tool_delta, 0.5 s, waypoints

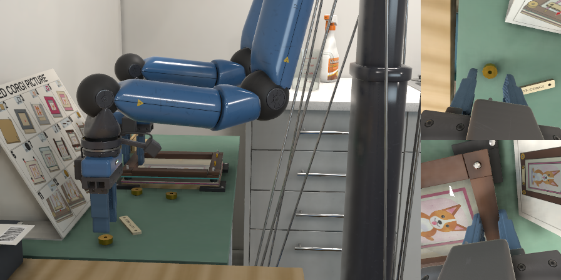R -188 374 1363, 1 100 0, -100 1 8, 25. L -186 374 955, 0 100 0, 7 0 100, 42. Base. Camera 418, 0 23 97, 100 0 0

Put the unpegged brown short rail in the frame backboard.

R499500501500500500511 L501499519 B500500500
